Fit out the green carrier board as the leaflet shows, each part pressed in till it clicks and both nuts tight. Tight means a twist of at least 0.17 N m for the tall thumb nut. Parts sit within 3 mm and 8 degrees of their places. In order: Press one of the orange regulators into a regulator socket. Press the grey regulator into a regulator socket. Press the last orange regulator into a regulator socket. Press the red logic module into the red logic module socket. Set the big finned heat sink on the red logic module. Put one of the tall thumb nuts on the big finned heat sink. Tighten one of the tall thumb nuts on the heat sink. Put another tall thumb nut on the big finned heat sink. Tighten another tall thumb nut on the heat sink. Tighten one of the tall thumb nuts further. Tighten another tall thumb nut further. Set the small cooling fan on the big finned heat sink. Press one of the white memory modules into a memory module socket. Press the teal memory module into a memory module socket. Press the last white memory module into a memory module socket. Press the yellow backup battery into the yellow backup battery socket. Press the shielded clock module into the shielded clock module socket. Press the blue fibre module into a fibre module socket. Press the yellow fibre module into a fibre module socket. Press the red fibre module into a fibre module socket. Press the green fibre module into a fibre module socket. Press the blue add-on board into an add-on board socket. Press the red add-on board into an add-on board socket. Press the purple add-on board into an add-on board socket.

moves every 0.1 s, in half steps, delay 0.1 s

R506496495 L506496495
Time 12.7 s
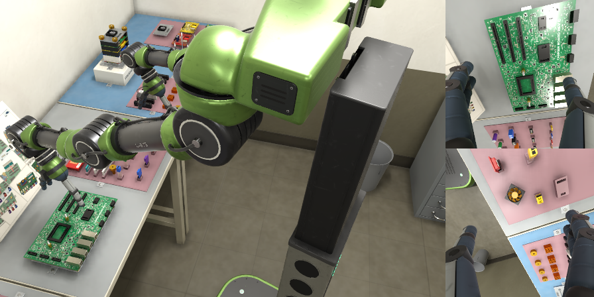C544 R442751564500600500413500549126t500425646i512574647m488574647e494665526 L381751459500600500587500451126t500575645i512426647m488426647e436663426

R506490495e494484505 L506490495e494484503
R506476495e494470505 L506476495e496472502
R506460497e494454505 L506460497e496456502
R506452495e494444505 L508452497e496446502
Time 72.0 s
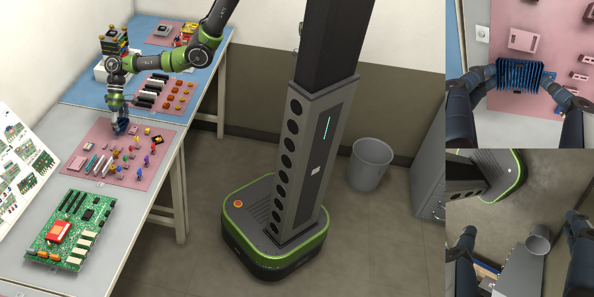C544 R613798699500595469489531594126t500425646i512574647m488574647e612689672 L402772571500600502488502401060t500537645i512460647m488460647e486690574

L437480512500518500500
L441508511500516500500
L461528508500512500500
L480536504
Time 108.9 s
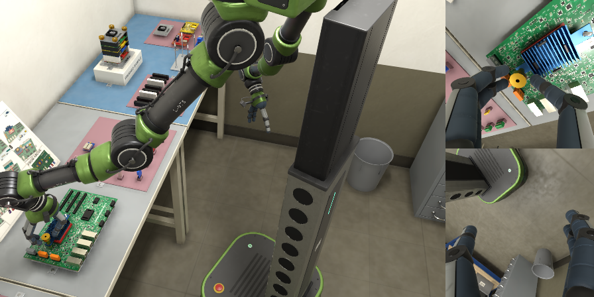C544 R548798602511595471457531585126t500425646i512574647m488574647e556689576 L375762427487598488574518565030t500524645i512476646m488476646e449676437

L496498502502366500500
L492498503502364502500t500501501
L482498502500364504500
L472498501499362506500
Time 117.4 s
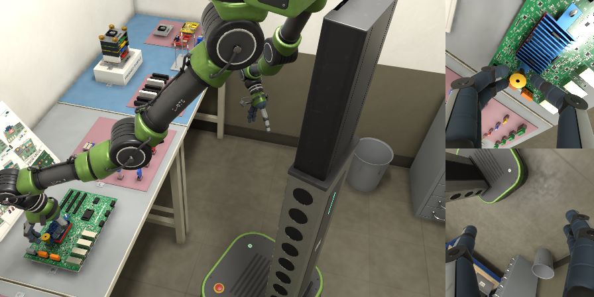C544 R548798602511595471457531585126t500425646i512574647m488574647e556689576 L375762427484598492590518540031t500525645i512476646m488477647e449676438

L498498502502364500500
L496496502502364500500
L492496503502366502500t500500501
L482496504500364504500
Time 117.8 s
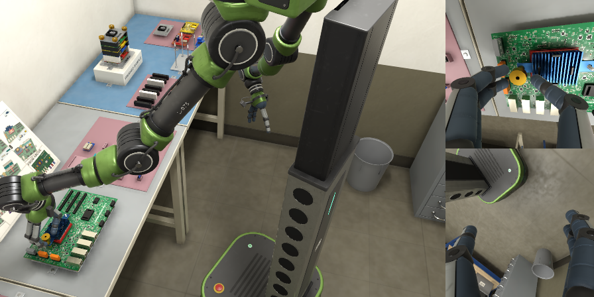C544 R548798601511595471457531584126t500425646i512574647m488574647e556689576 L376763427496599483532517593031t500525645i512476646m488477647e453679436

L472496501499364506500
L461498495497362506500
L481508494500362500500
L493502493500364502500
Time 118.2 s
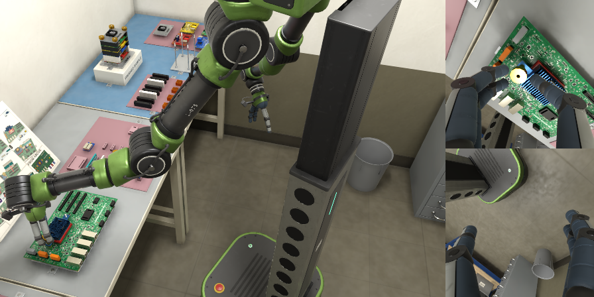C544 R548798602511595471457531585126t500425646i512574647m488574647e556689577 L374762428509599485454517587030t500524646i512476646m488477647e459683437

L503496492500374504500
L508494495498390504500
L504494498498414502500
L500498500500438502500
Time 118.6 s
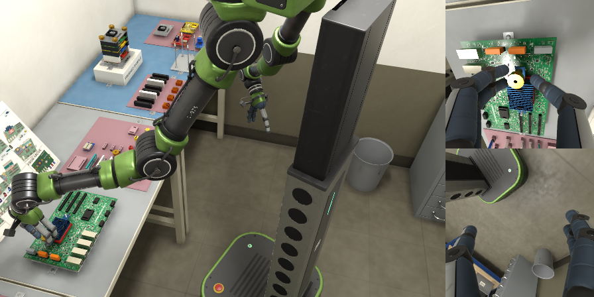C544 R547798601511595471457531585126t500425646i512574647m488574647e556689576 L373762426516599496406517530031t500524646i512476646m488476647e464686439

L498500500500464500500
hold
hold
hold
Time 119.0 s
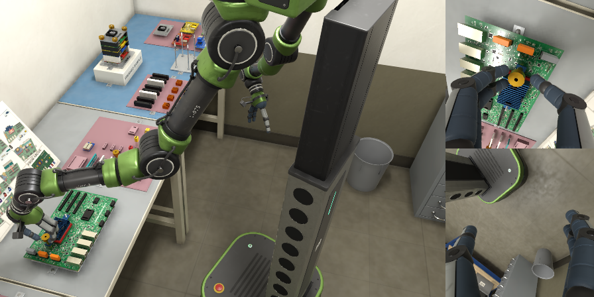C544 R547798602511595471457531585126t500425646i512574647m488574647e556689576 L373762427517599501401517502031t500524646i512476646m488476647e465686440

hold
hold
L502498500
L502500500
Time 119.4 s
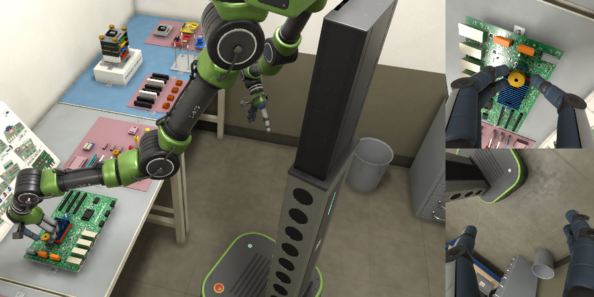C544 R548798602511595471457531585126t500425646i512574647m488574647e556689576 L373762426517599500401517502031t500524646i512476646m488476647e465687440

hold
hold
hold
hold
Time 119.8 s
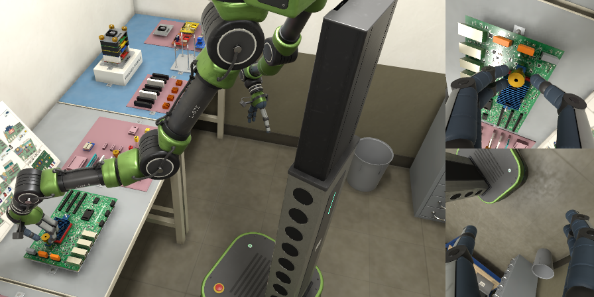C544 R547798602511595471457531585126t500425646i512574647m488574647e556689576 L373762427517599500401517502031t500524646i512476646m488476647e465687440

L504500500500502500500t500494500i500504500m500505500
L502500500500506500500
L502500502500516500500t500494500i500504500m500505500
L502498502500530502500t500494500i500504500m500505500
L502498502500558500500t500494500i500504500m500505500
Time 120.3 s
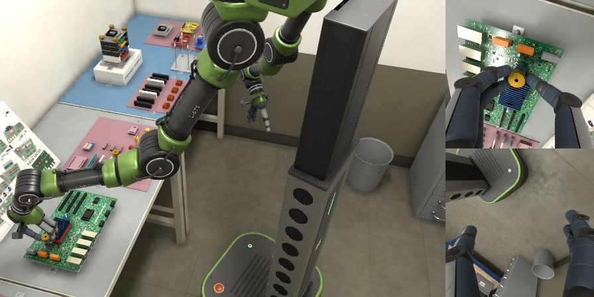C544 R548798602511595471457531585126t500425646i512574647m488574647e556689576 L373763427517599499402517508020t500518646i512480646m488481647e465687440

L502498504500584500500t500499500i500501500m500501500
L504498504500608500500t500490495i500507497m500507497
L506500503500624502500t500481490i500514494m500514494
L506498503500632502500t500475486i500519492m500520491
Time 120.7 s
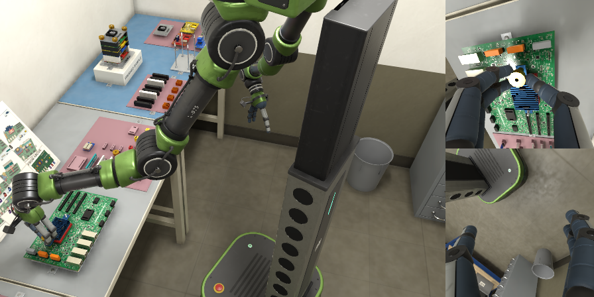C544 R548798602511595471457531585126t500425646i512574647m488574647e556689576 L374763427515598491419517556015t500515645i512482646m488484646e463686439

L506498503500636500500m500518492
L508496501500638500500t500477488i500518493m500519492
L508496499502638500500t500478489
L508496497502638500500
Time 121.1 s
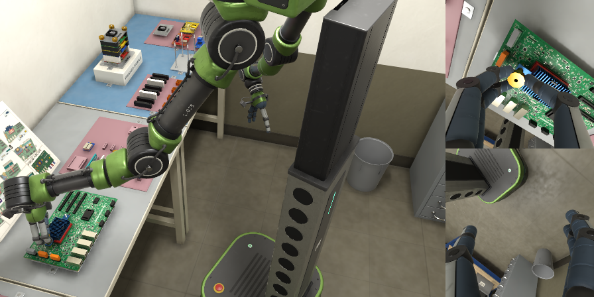C544 R548798602511595471457531585126t500425646i512574647m488574647e556689576 L374763428502598483486517597012t500513644i512483645m488484646e458682437

L508496497500638498500
L508496495498638498500
L506496495498636498500
L505496493500636500500
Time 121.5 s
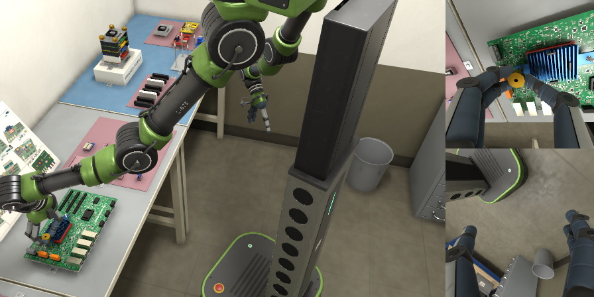C544 R548798602511595471457531585126t500425646i512574647m488574647e556689576 L375763428489598487563518576012t500513644i512483645m488484646e452678437

L503496494500638500500
L503496492498638500500
L501496492496638498500
L499496492496638500500
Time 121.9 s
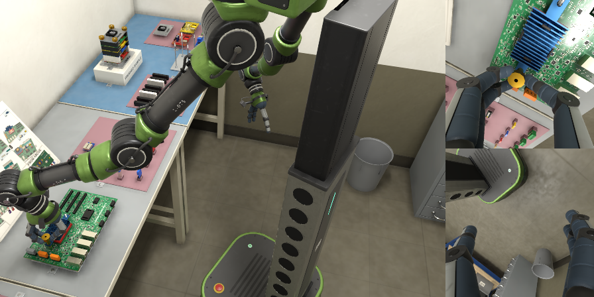C544 R547798601511595471457531585126t500425646i512574647m488574647e556689576 L376763427482598500598518505012t500513644i512483645m488484646e449676438

L499496494498638500500
L497496494498638500500
L498496496496638500500
L496496496496638502500
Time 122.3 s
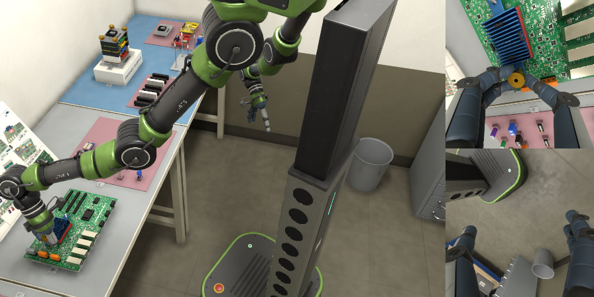C544 R547798601511595471457531585126t500425646i512574647m488574647e556689576 L375763426488598513569518430012t500513644i512483645m488484646e451678440

L496496498496638502500
L496496498498638502500
L496496500498638502500
L496496502498638502500
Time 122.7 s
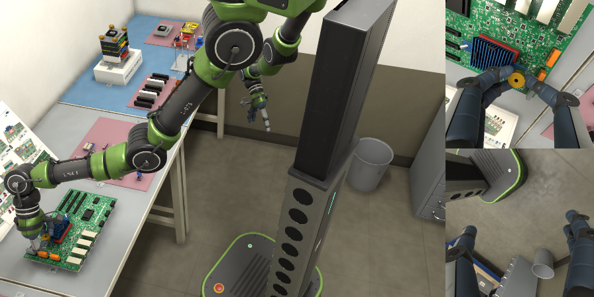C544 R547798601511595471457531585126t500425646i512574647m488574647e556689576 L374763425501598518495518402012t500513644i512483645m488485646e457682442

L496496502498636504500
L498496504498628504500
L498496504498614504500
L500496502498588504500
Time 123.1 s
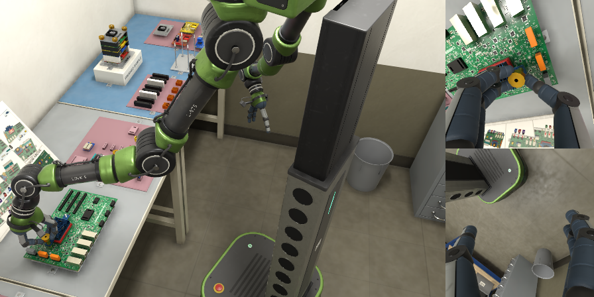C544 R547798601511595471457531585126t500425646i512574647m488574647e556689576 L374763426513598512426518436012t500514644i512483645m488485646e463686442

L500496502500562504500
L502496500500536502500
hold
hold
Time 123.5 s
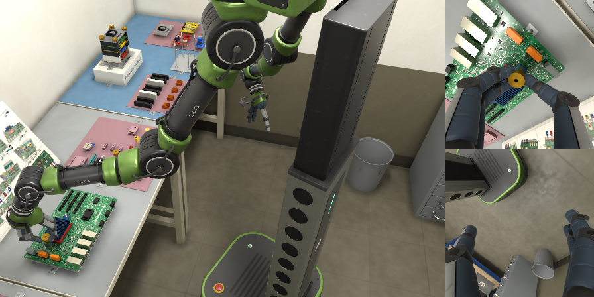C544 R548798602511595471457531585126t500425646i512574647m488574647e556689576 L373763426516599506407517466012t500513644i512483645m488485646e465687441

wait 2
L502496498500496500500t500489496i500509497m500510497
L502496498500490500500t500499500i500501500m500501500
L504496498500476500500t500501500i500499500m500499500
L504496496500460500500t500502500i500498500m500498500
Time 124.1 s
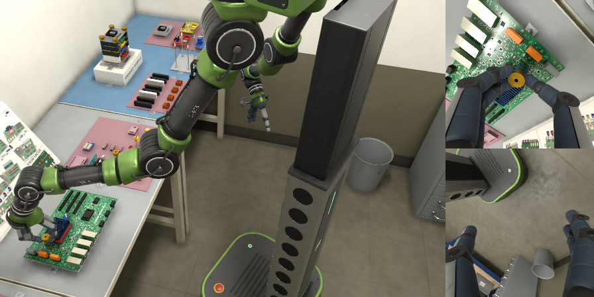C544 R548798602511595471457531585126t500425646i512574647m488574647e556689576 L373763426516599507408517465014t500515645i512483646m488484647e465687441

L504498496500436500500t500503499i500496499m500497499
L506498495500412500500t500506500i500494500m500495500
L506498497500390500500t500508500i500494500m500495499
L508498497500374500500t500506501i500498501m500496500
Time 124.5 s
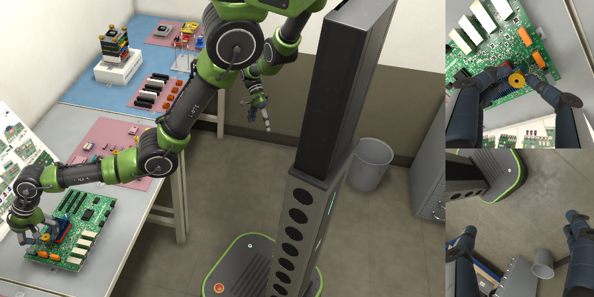C544 R548798602511595471457531585126t500425646i512574647m488574647e556689576 L374763426513598512425517436022t500519644i512479645m488480646e464686441

L508498497498368500500m500498500
L508498497498364500500
L506498499498364500500
L508498499500364500500
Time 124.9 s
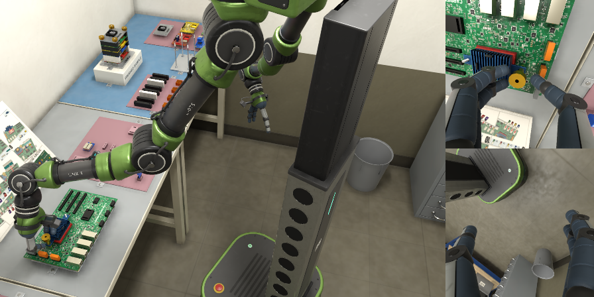C544 R548798602511595471457531585126t500425646i512574647m488574647e556689576 L375763426500598518492517402031t500525645i512476646m488476646e459684442

L508498501500366500500
L508496501500366498500
L506498503500366498500
L505496506502364498500
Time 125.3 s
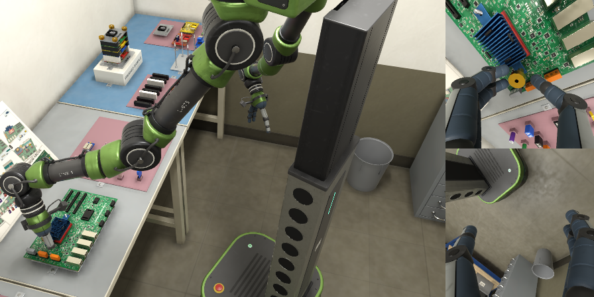C544 R547798602511595471457531585126t500425646i512574647m488574647e556689576 L375763426487598512567518428031t500525645i512477646m488476646e453679441

L505498506502364500500
L503498506502364500500
L502498504500366500500
L500498504500366498500
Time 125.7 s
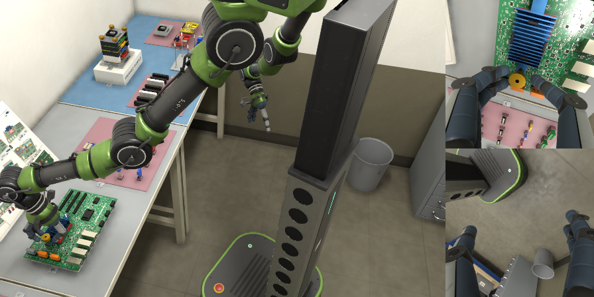C544 R547798602511595471457531585126t500425646i512574647m488574647e556689576 L375763427482598499598518501031t500525645i512477646m488476646e449676439

L500498504502366500500
L499498506502364500500
L498498504502364500500
L496498502502364500500
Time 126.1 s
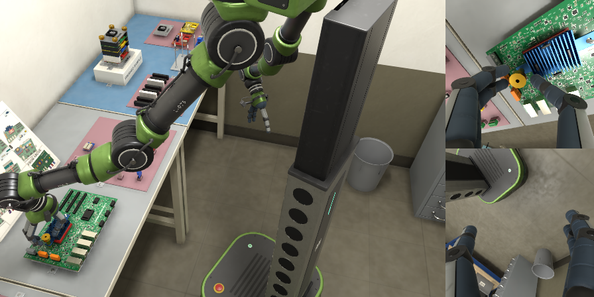C544 R548798602511595471457531585126t500425646i512574647m488574647e556689576 L375763427488598487567518572031t500524645i512477646m488476646e450677437

L492498503502364502500
L482498502500364504500
L472498501499364506500
L461498495497362506500
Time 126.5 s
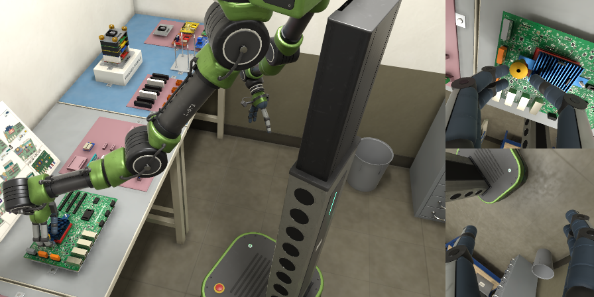C544 R549798601511595471456531584126t500425646i512574647m488574647e556689577 L379763428505599484493516598029t500522645i512477646m488476646e457681436

L457500490495360507500t500507502
L485510491498362500500t500502500
L497498492498374504500
L507494493500388504500
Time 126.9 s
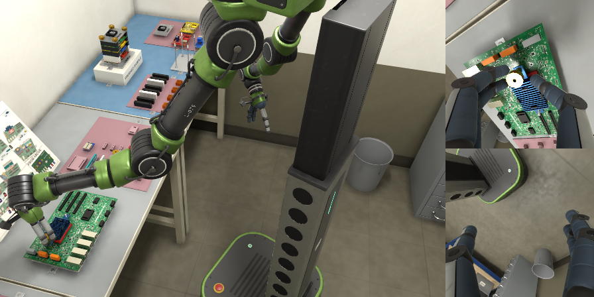C544 R547798602511595470457532585126t500425646i512574647m488574647e556689577 L372763428515598490423518561031t500525645i512477646m488476646e461685438

L508492495500414504500m500502500
L504496498500438502500m500501500
L498500500498466500500
hold
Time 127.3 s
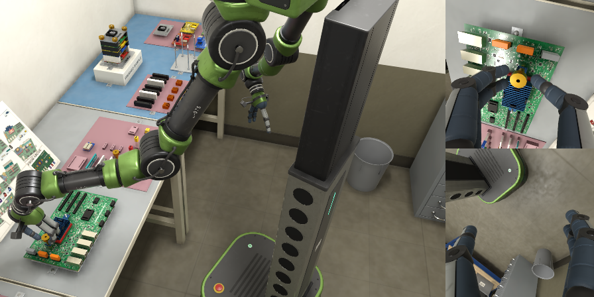C544 R548798601511595471457531585126t500425646i512574647m488574647e556689576 L374762426516599500402516509031t500525645i512477646m488476646e465687440

L498500500500496500500
hold
hold
hold
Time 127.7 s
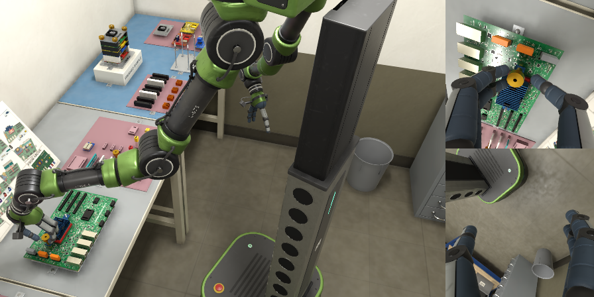C544 R547798602511595471457531585126t500425646i512574647m488574647e556689576 L373763427517599501401517502031t500525645i512477646m488476646e465687440

hold
L504498500
hold
hold
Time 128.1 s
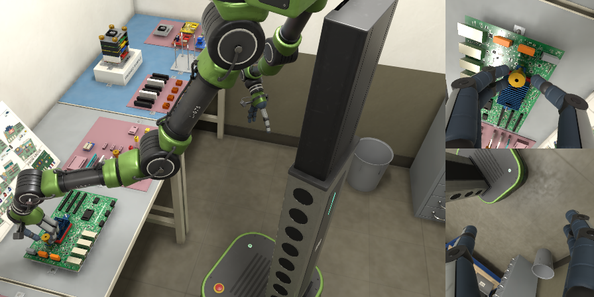C544 R548798602511595471457531585126t500425646i512574647m488574647e556689576 L373763427516599501401516502031t500525645i512477646m488476646e465687440

hold
hold
L504500500500502500500t500496500i500504500m500504500
L502500500500506500500
L502500502498516500500t500496500i500505500m500504500
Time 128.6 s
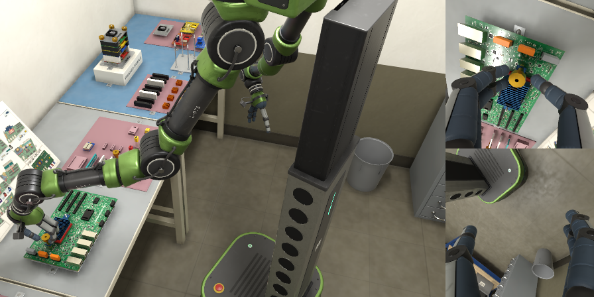C544 R548798602511595471457531585126t500425646i512574647m488574647e556689576 L373763427516599501401516503030t500524645i512477646m488477646e465687440

L502498502498530500500t500496500i500505500m500504500
L502498504500556500500t500496500i500505500m500504500
L502498504500582500500t500496500i500499500m500504500
L502498504500608500500t500496500i500499500m500504500
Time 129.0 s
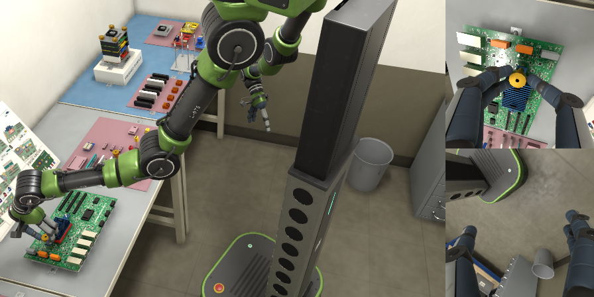C544 R548798602511595471457531585126t500425646i512574647m488574647e556689576 L374763427517599497403517519020t500519645i512482647m488482646e465687440

L504498504500624500500t500501500m500501500
L506498503500634500500t500492497i500509498m500506498
L506498503502638500500t500483492i500516494m500513494
L506498501502638500500t500475487i500521491m500519491
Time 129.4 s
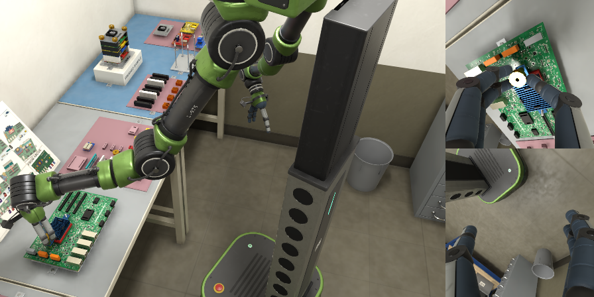C544 R548798602511595471457531585126t500425646i512574647m488574647e556689576 L374763428511598486439518577017t500517645i512482647m488485646e461684438

L508498501502638500500t500477488m500518492
L508496499502636500500t500478489
L508496499500636500500m500518492
L508496497500638500500i500520492
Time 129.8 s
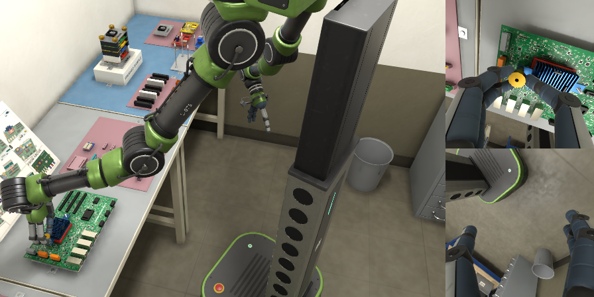C544 R548798602511595471457531585126t500425646i512574647m488574647e556689576 L375763428497598483517517597012t500514643i512484646m488486646e455680436

L508496497500638498500
L506496495498638498500
L506496495498638498500
L505496493498638500500
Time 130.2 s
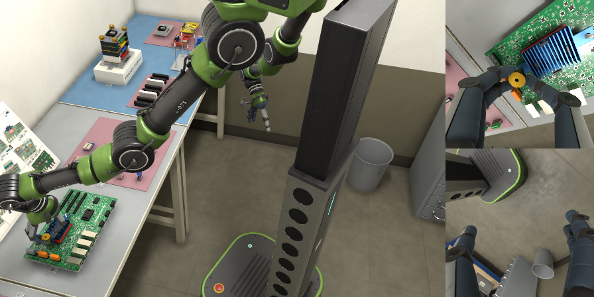C544 R547798601511595471457531585126t500425646i512574647m488574647e556689576 L375763427485598491583518553012t500514643i512484646m488486646e450676437

L503496494498638498500
L503496494498638500500
L501496494496638500500
L502496496496638500500
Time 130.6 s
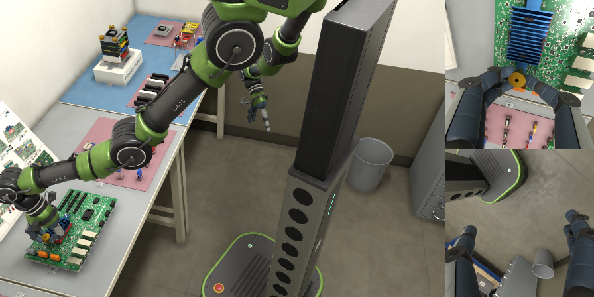C544 R547798601511595471457531585126t500425646i512574647m488574647e556689576 L375763426483598505595518474012t500515643i512484646m488486646e449676439

L500496496496638500500
L500496496496638500500
L500496496498638502500
L498496498498638502500
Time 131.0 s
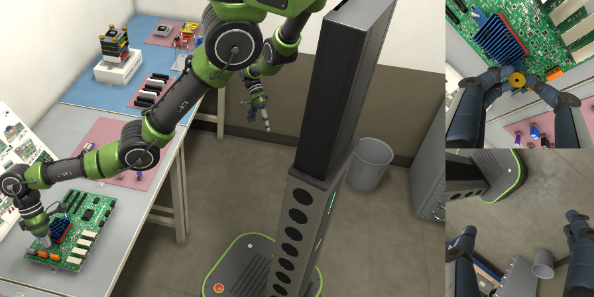C544 R547798601511595471457531585126t500425646i512574647m488574647e556689576 L375763426492598516544518412012t500515643i512484646m488486646e454680441

L498496500498638502500
L498496500496638502500
L498496502496636504500
L500496502498626504500
